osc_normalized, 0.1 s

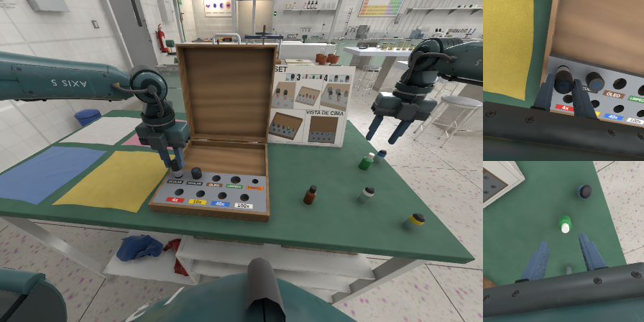R 568 -368 924, 0 -1 -100, -28 -96 1, 48. L 439 231 883, 0 1 -100, 0 -100 -1, 28. Base. Head 6 40. Camera 114 8 1182, 76 8 -64, 10 -100 0

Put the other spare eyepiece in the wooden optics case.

[0.000, 0.000, 0.000, 0.000, 0.000, 0.000, 0.13, 0.001, 0.000, -0.011, 0.000, 0.000, 0.000, 0.58, 0.000, 0.000, 0.000, 0.000, 0.000]
